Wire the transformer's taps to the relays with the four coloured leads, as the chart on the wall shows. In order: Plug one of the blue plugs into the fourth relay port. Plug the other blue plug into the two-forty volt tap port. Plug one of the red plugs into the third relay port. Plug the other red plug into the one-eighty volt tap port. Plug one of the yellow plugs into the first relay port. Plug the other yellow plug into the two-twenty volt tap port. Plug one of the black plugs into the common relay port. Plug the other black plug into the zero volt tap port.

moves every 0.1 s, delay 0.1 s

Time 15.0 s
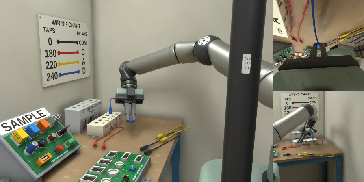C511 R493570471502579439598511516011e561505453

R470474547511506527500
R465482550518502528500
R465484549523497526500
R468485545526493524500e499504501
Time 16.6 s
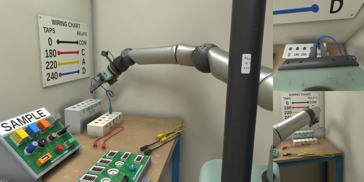C511 R446551524425564517523501597011e560512455

R499508500
hold
hold
hold
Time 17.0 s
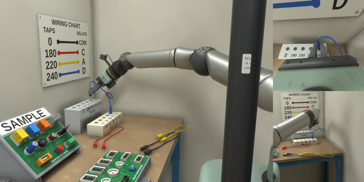C511 R445554524424563517523500597011e559514455

hold
R500503500
R500506501
R500507501
R500506500
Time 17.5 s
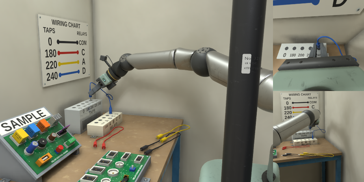C511 R445556524424563517522500597011e559515455

R500507499
R501510500500500500500
R501512500
R501514500
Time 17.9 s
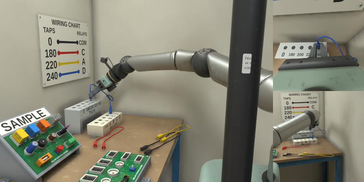C511 R446558524424562518522500597011e559516456

R500515500
R500517500
R501514500
R501513500
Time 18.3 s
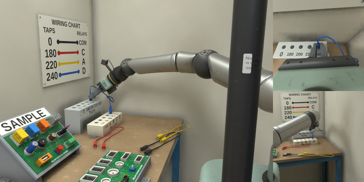C511 R446560524423561518523500597011e560517456

R501510500
R500506500e497504499
R500502500
R500499500
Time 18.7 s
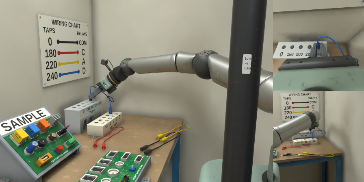C511 R446560524423562518523500597011e561517456

hold
hold
R501500500500500500510
R502499500500500500508
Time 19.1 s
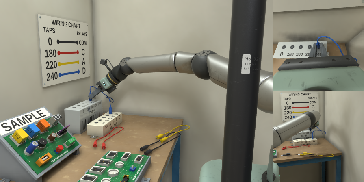C511 R445560524424563518523500597011e560518456

R506494499
R512486497
R523474495
R531466491498501500500
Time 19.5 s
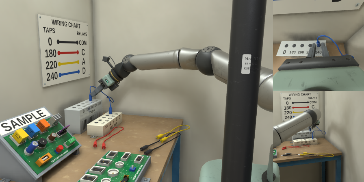C511 R450555523424563518523500597019e563514457

R532466485491506498500
R527473478483512496500
R517488470476516494503
R507502465471518492500
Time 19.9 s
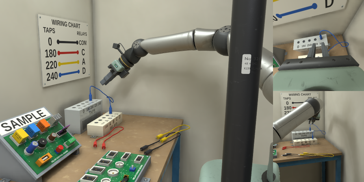C511 R463542516429569516536516592019e576497454

R500511462469516491500
R499513459469514490500
R499514458469512488500e483503498
R498514456468510487500
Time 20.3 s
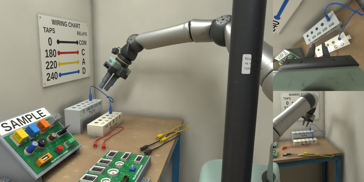C511 R464546498442581496560546566022e572490449

R498516454468508485500
R498516451469507483500
R497517449471505480500
R498518449474504477500
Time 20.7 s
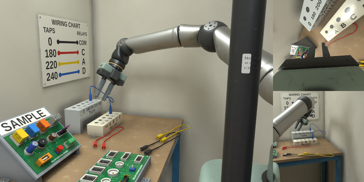C511 R463553478460584463579552532022e563494449

R498524452478504473500
R499530458481503470500
R499537470486502470500
R499541481491502472500
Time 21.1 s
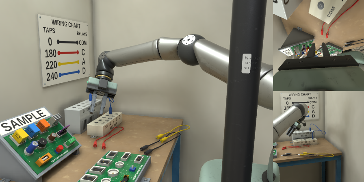C511 R463564458492578438597522515022e545505446

R500534489495501482500
R500523494498500493500
R501511499
hold
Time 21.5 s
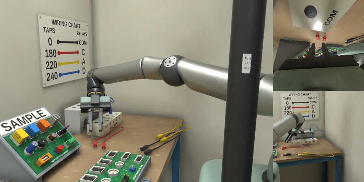C511 R463577454508574433599500512022e531521441

hold
hold
R500504497
R501510494
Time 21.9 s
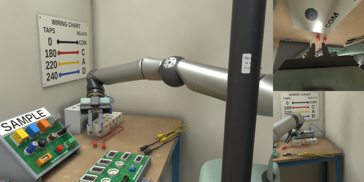C511 R463578454508574434599501512022e531522441

R501516492
R500518492e504504505
R500515494
R500511497500500500491
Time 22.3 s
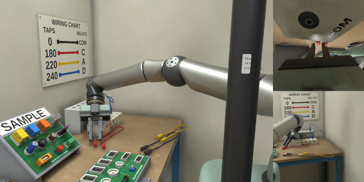C511 R463584450508574434599500513022e533522442

hold
hold
R500501500
R500501500500499500487
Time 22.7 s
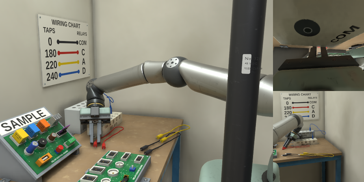C511 R463586450508575434599500513013e533522443

hold
hold
hold
R500492500
R502481501
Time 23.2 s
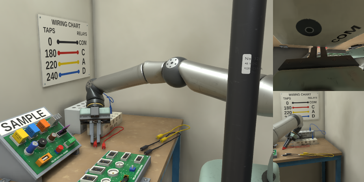C511 R463586450509575434599500513011e533522443

R510467507500498503500
R519460515500496508500
R532466525501494514500
R542479532503494519500
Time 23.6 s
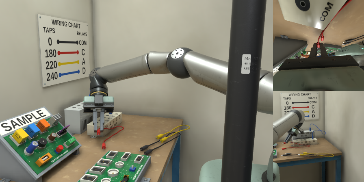C511 R467574453506575434598506516011e539513445

R546488535506495522500e567470519
R547491535508496522500e569474514
R548492535511498521500e569476508
R547491536513499520500
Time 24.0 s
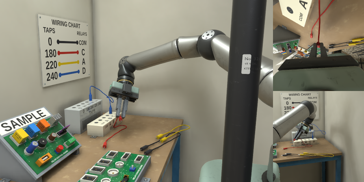C511 R487567468487580441590535526011e567499452

R541489541517498520500
R529487546521496521500
R498486543525494521500
R469487537528492519500
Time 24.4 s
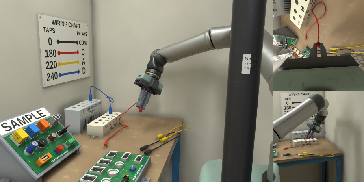C511 R504562487462584461574553541011e593492452

R457488529531489517500e497502502
R458489523533488515500
R461491519533487513500
R463493515533486512500
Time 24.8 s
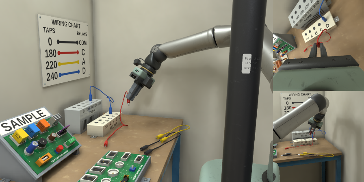C511 R489556501443582492551543575011e594492452

R463497513533485511500
R462503510530486509500
R469520507520491505500
R480535504509496502500
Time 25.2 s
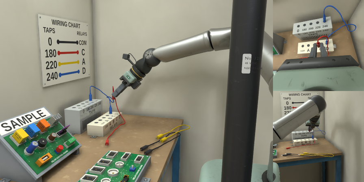C511 R473555507429569515527507596011e590494453

R489532502
R496520500
R500509499500500500500
hold
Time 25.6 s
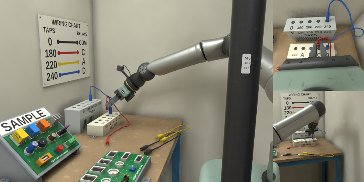C511 R467567508427566517523500597011e586501456

hold
hold
R500503500
R500506500
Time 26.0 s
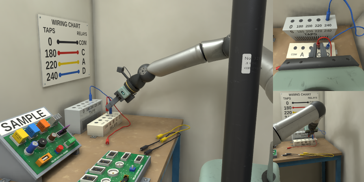C511 R467568508427566517523500597011e586501456

R500506500
R500506500
R500507500
R500509500
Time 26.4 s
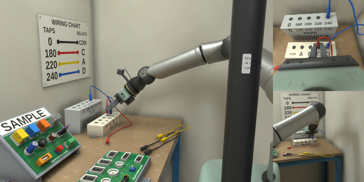C511 R467570508427566517523500597011e586503457

R501511500
R501513499
R501515499
R501517500
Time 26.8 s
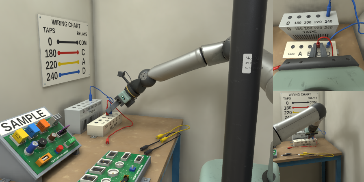C511 R467573508426565518523499597011e586504458

R501513500
hold
R501509500
R501505500
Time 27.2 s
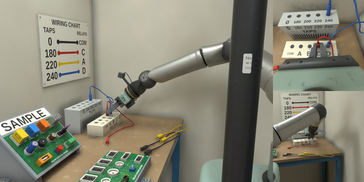C511 R467573508426564518523499597011e586505458

R501502500
R500499500
hold
R501498500
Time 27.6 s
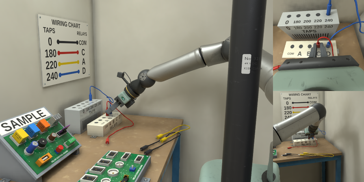C511 R467573508427566517523500597011e585504457

hold
hold
R501499500500500500510
R502499499500500500508
R506494498
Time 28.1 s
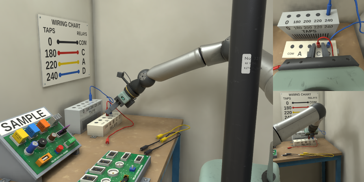C511 R467573508427566517523500597021e585504457

R511487497
R520475496e523485494
R527466493498501500500
R528465490491507498500
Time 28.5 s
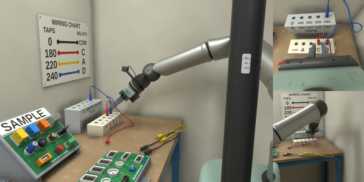C511 R474565506427566517523500597019e591499456

R523471486483513496503
R513482481477516495500
R504492477472517494500
R496499473470516492500
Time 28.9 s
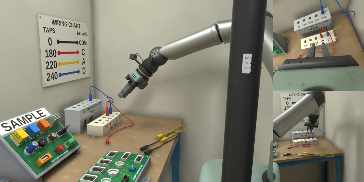C511 R483554499435575512543524587022e596486448

R493504471470515491500
R491506470470513490500
R490506469469510489500
R489507467469509487500e472517509
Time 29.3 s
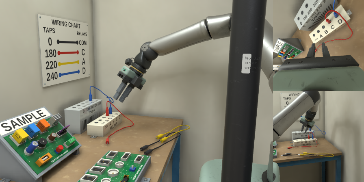C511 R480555486447584487565550557022e587483447

R489509466470508485500
R489512465473506481500
R489515466475505478500
R491521471479505475500
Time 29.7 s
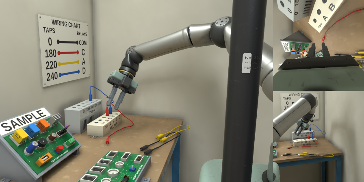C511 R475560471466583455584548526022e572491450

R495527478483505472500
R496530486487505470500
R498530492491504472500
R500526494496502482500
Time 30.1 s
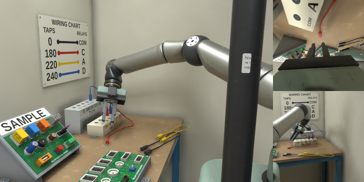C511 R473572462496578437599512510022e550505448

R501519496499501492500
R501510499500500497500
hold
hold
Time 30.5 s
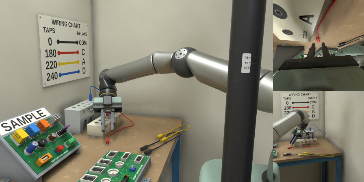C511 R473579461506576436600500508022e541515446

R500500501
hold
R500501499
R500504497
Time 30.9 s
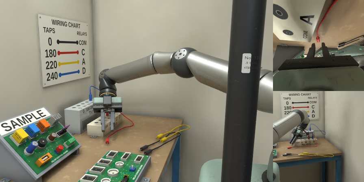C511 R473579461506576436600500508022e541515446

R500507494
R500512493
R500515493
R500514495
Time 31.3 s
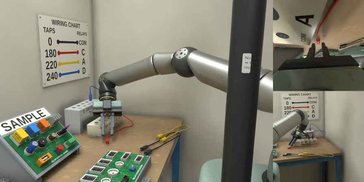C511 R473583458506576436600500509022e542515447

R500510497500500500492
R500505499
hold
hold
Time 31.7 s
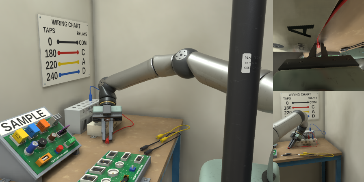C511 R473586457506576436600500508014e542516447

R500500500500500500486
Re503503502
hold
hold
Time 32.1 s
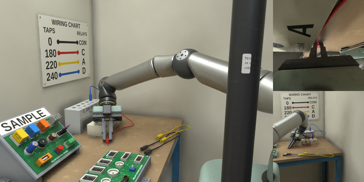C511 R473586457505576436600500508011e542516448

hold
R500492500
R500482500500500501500
R499468500501499507500
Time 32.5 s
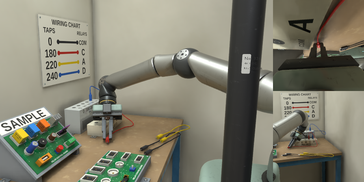C511 R473584457505576436600500508011e543516448

R498455502502498514500
R495449510506496522500
R489451519511495529500
R483460528516495530500
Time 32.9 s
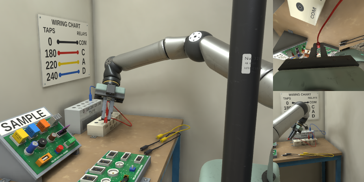C511 R471565460487580441596525514011e551502448

R479469535521495528500
R476477537524495525500
R478480537527494523500e516490501
R479482534529492520500
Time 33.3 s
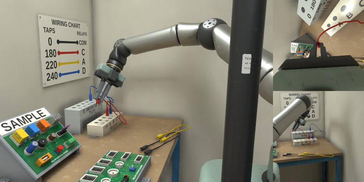C511 R461551475457584466576554536011e561492447

R480483531530491517500
R480485527531489514500
R481487526532487513500
R482490523531486511500
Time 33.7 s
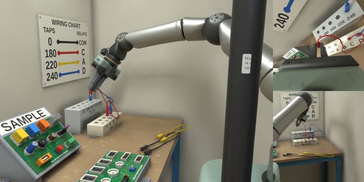C511 R452544488439579495554546571011e566489446

R481492519531485508500
R477496515531484507500
R475503512529484506500
R480521508519489503500
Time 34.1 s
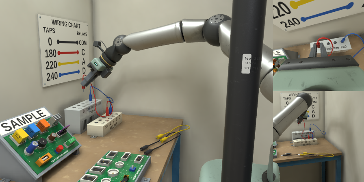C511 R443541496428568514529511595011e566489447

R486534504508496501500
R492530502
R498519501
R501509500
